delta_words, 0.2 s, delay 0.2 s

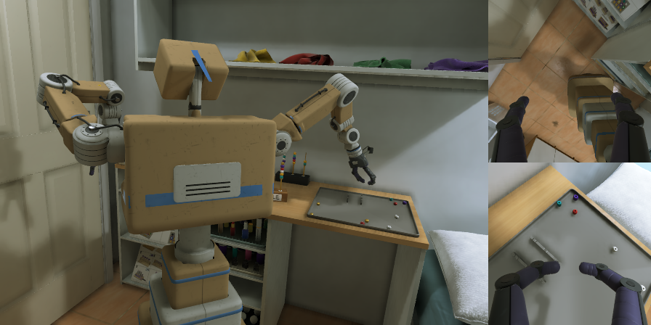R 549 417 1358, 48 87 7, 33 -11 -94, 26, tips 0 -22 130, 0 21 130. L -494 385 1252, 0 100 0, 91 0 41, 126, tips 0 75 146, 0 -74 147. Base. Camera 521, 1 25 97, 100 -5 0

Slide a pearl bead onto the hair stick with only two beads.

R right 59 down 27 near 81 tipaway 4 cw 26 tipright 4 open 1t500499501i500500500 L right 0 tipaway 0 B500500500
